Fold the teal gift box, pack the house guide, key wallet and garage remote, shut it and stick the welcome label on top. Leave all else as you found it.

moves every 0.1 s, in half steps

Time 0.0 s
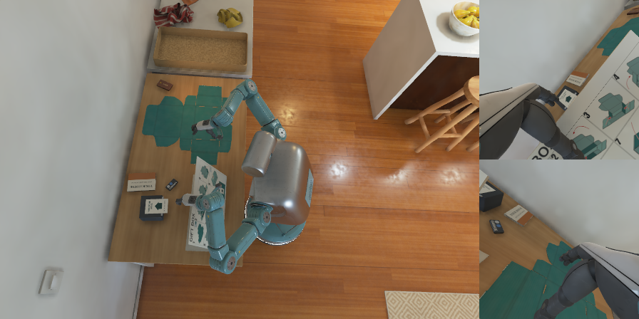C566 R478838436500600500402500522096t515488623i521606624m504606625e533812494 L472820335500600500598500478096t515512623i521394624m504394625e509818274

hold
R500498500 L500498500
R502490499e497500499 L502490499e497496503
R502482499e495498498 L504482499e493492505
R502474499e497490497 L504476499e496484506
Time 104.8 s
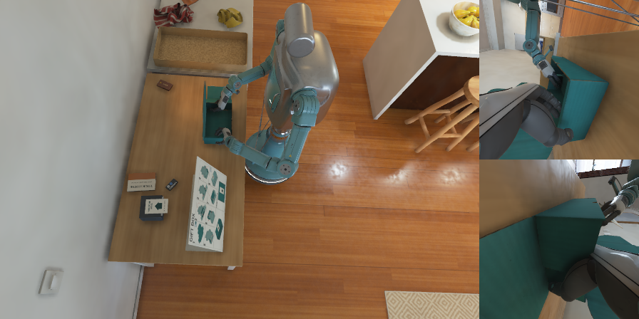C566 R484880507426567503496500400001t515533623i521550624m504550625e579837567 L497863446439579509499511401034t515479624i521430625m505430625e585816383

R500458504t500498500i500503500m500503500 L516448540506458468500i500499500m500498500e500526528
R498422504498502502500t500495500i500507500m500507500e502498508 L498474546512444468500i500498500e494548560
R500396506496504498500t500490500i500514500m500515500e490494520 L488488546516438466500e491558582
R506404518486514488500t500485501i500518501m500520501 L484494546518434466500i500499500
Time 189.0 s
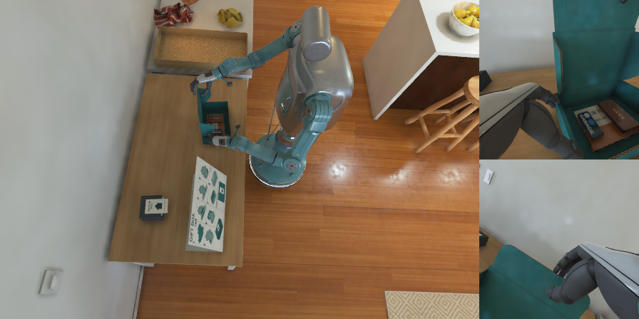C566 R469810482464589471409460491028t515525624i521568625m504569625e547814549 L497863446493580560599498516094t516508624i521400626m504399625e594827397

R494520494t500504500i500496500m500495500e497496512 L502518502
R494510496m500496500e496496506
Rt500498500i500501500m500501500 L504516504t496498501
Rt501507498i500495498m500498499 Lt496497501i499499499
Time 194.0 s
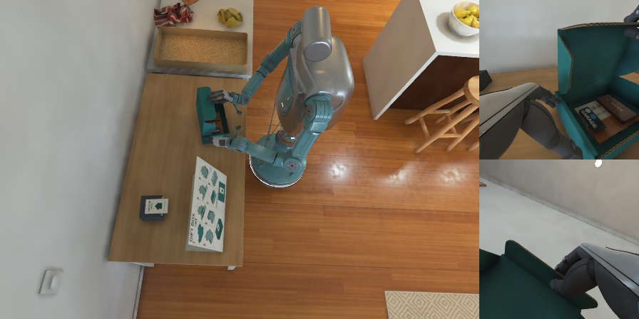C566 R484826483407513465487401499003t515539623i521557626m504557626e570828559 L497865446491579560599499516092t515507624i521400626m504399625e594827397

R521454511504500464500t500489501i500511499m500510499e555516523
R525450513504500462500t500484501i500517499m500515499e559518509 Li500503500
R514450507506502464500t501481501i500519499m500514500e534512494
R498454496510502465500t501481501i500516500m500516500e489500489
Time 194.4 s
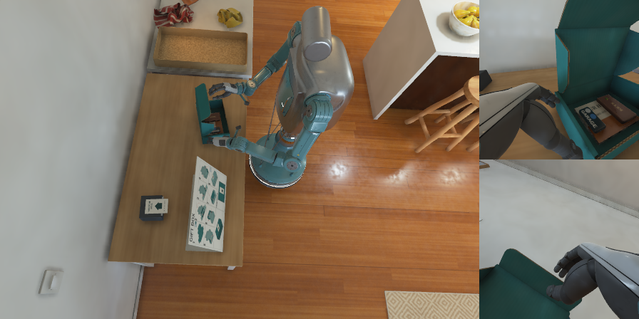C566 R488816485414539466460408496034t515523624i521574625m504572625e580831562 L497865446491580560599499516093t515507624i521399625m504399625e594827397

R487458487514500463500t500484500i500512500m500514500
R483462483516500461500t500491500
R466458470523502451500
R445452455530502438500e355424422 Li500503501
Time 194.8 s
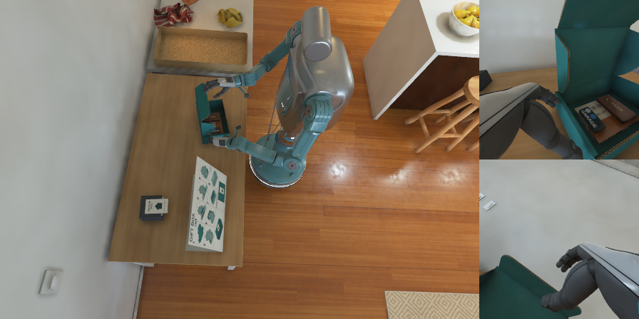C566 R484808482430566474435425487062t515508625i521585625m504585625e564826557 L497865446491580560599499516092t515507624i521399625m504399625e594827397

R437462450534498430500e343386423
R438482462532498428500e364366436
R443508479526500428500e408382437 Li499503501
R447530489522502429500e444402431
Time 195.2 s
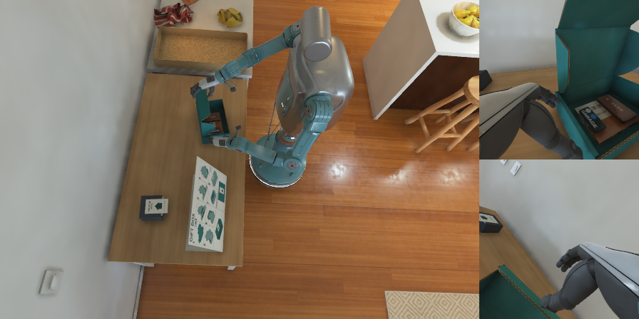C566 R473805474473596493408472474062t515508625i521585625m504586625e537801541 L497865446491580560599499516092t515507624i521400625m504399625e594827397

R461540492517500439500e461418446 Li499502501
R476536495511500453500e470428468
R486524501506502474500e483454485
R494508502501502490500
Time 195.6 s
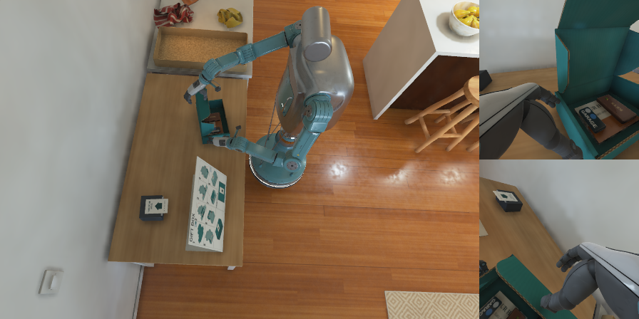C566 R468812473508600503404508473062t515508625i521585625m504586625e530786533 L497865446491580560599499516092t515507624i521400626m504399625e594827397

hold
hold
Li500501500
hold
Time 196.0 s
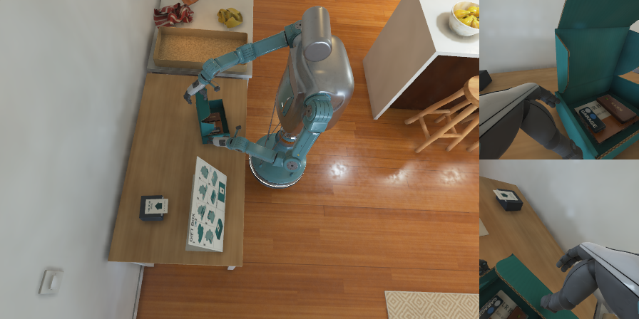C566 R468812473509600503404509473062t515508625i521585625m504586625e530786533 L497865446491580560599499516092t515507624i521400626m504399625e594827397

R498502500500498500500 L502498502
R494502500500494500500 L502478500i500501500
R490500499500492500500e496488506 L500466504500496498500
R490500499500490500500e495484510 L497476514500484498500i500499500
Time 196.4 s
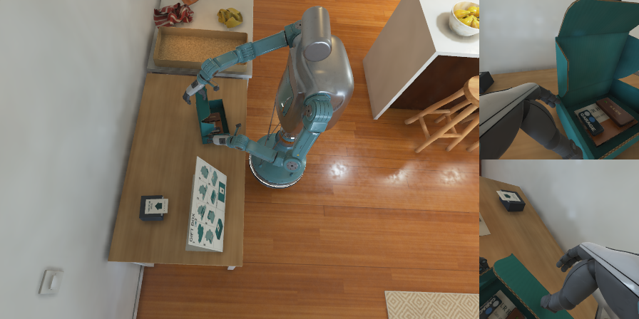C566 R467812473509600503405509469062t515508625i521585625m504586625e530785533 L497860446491580560598498519092t515507624i521401626m504399625e594827397

R492500498500490500500e496488508 L495496522500480500500
R492500500500490500500e496492504 L497508514500486500500
R492500498498492500500 L498516504
L500520500
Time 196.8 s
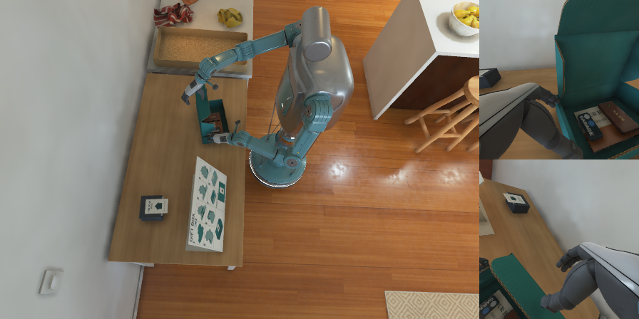C566 R465812473508600503408509463062t515508625i521585625m504586625e529783534 L496862449486580559596497527092t515507624i521400626m504399625e595830403

R498500500500498500500 L500518502
L500516500
L502518500
Li500499499
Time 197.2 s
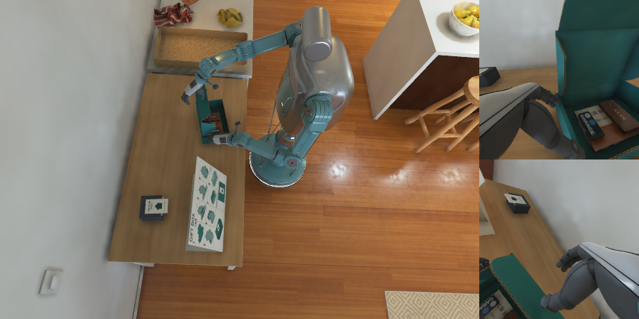C566 R465812473508600503408509462062t515508625i521585625m504586625e529782534 L496864448486579559596497527094t518509624i521400626m504399625e595830403

Lt497498501
Lt496498501
Lt495497501
hold
Lt494498500
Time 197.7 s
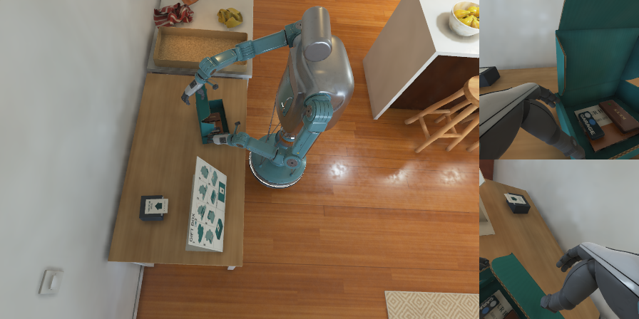C566 R465812473508600503408509462062t515508625i521585625m504586625e529783534 L496864448486579559596497527094t518508625i522399625m504399625e595830403

R506508502 Lt493498500i499500500
R518516503502500498500 Lt493497500
R531522508504500494500 Lt493497500
R541524510504500492500 Lt493497500
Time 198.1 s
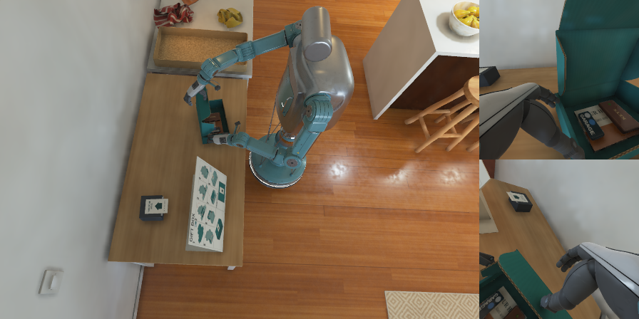C566 R469815474510599505408511462062t515508625i521585625m504586625e530786536 L496864448486579559596497527094t517508624i521399625m504399625e595830403

R551530511505500486500 Lt492496500
R559536513507500482500
R567546514507500482500 Lt492496500i499501501
R573556516507500484500e518540529
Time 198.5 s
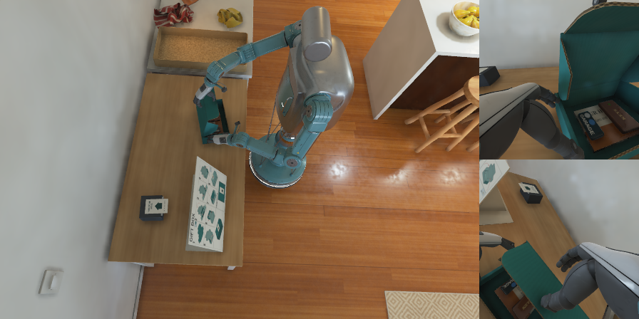C566 R482822477521597509410522463062t515509625i521585625m504586625e532793539 L496864448486579560596497527094t516508624i521399625m504399625e595830403

R571560518502500496500e519542551 Lt492495500
R567560516497500510500t500498500i501501501m500501500e530552564 Lt492495500
R559560517491500521500t500496500i501502501m500503500e540560564
R549560515488500527500t500497499m500502500e548560563 Lt492495501
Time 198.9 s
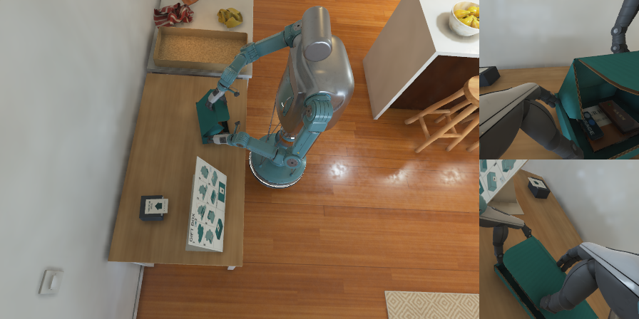C566 R496835480515599507409516463066t515506625i521588626m504587625e538803551 L496863449486579560596497527094t516508624i521399626m504399625e595830403

R535558514483500545500 Lt492494501i500501500
R525552511474500564500t500501500i500501500m500498500
R516538505472500566500t500507501i500498500 Li500501499
R508528502477498555500t500509501i499496500m500497500
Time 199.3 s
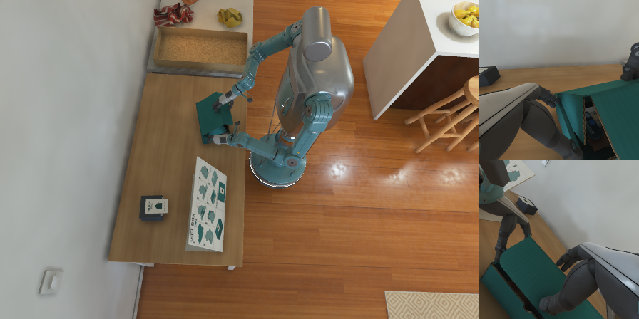C566 R501845482476596490410474464067t515505624i521589626m504586625e553816566 L496863449486579559596497527093t515508624i521399625m504399625e595830403

R498522498481498549500t500510500i499495500
R494522496481500547500t501509500i500495500m500497500e557530517
R494520496481500547500t501508500i500495500m500497500e555528509 Lt493494501
R494520496483500545500m500497500e552528501 Li500501501
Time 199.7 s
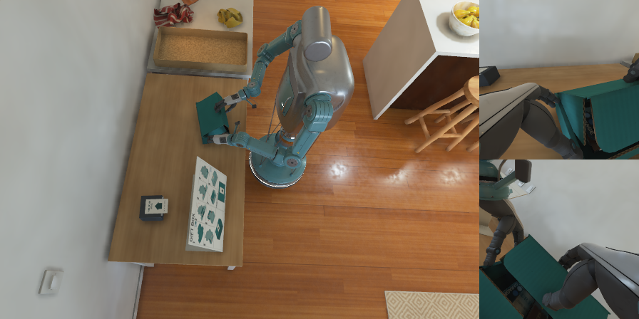C566 R500848481445580478425440470055t514513625i521583626m504583625e566823570 L496864449486579559596496527093t515507624i521399625m504399625e595830403

R496522496482500543500i500496500m500497500e546526491
R496524496484498541500t502507499i500495499m500496499
R498520496490498529500t502508499i500494499m500495499
Rt502509499i500494500m500495500
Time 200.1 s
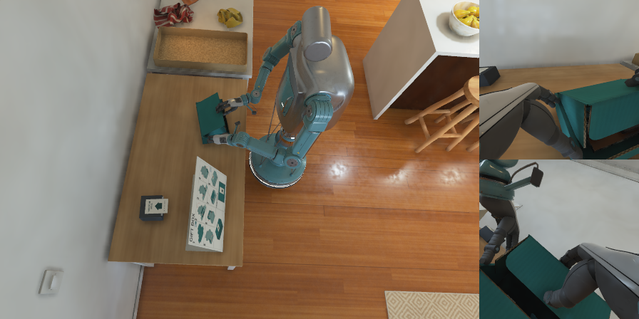C566 R500851481426560470444420477048t514517624i521580625m504579625e573827568 L496864449486579559596497527093t514507625i521399625m504399625e595830403

R496504498498500504500t501506499i500495500 Lt494495500
R496502498t501504500i500496500
hold
Rt500503500i500498500m500499500
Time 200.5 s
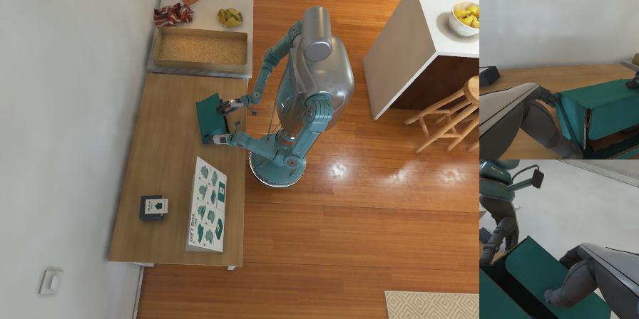C566 R500851481425559469445419478045t515518624i521578625m504577625e573827568 L496864448486579559596496527093t514508624i521399625m504399625e595830403

R500512500500498504500t500502500i500499500 Lt495494500
R508524502498498506500t500501500
R510528503500500502500i500499500
R508526504506500492500t500501500i500499500m500499500 Lt495493501
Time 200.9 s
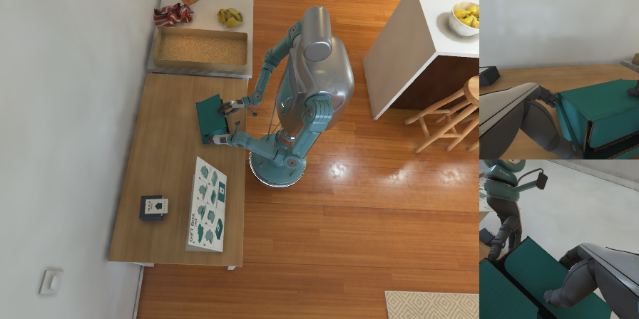C566 R502855481424557469447418479047t515517624i521579626m504578626e575828568 L496864448486579559596497527094t514508623i521399625m504399625e595830403

R504514504512500473500i500499500m500499500e520506503
R498500502519502455500i500499500m500499500e522508499
R496490500521500447500t499502499i500501500m500501500 Lt495493502
R500494500521498445500
